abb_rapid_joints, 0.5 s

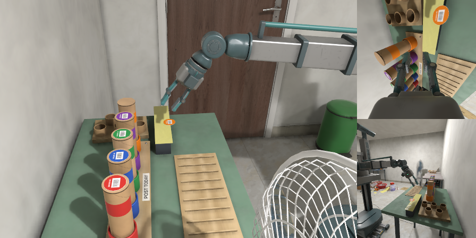R joints 8 94 121 121 5 -59 81, 874 -96 168, 57 0 -82, -82 0 -57, 30. Torso joints 579. Base. Camera 923 722 599, -8 -85 -51, -100 9 0
MoveAbsJ [7.9,93.6,120.6,120.6,5.5,-59.0,80.6], vmax, fine, tool0;
g_MoveTo 30.0;
Set_torso [579.4];
Set_base [0.0,0.0,0.0];

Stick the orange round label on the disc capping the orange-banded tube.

MoveAbsJ [15.7,81.8,75.9,75.9,25.8,-30.5,58.2], vmax, fine, tool0;
Set_base [-0.2,0.0,0.0];
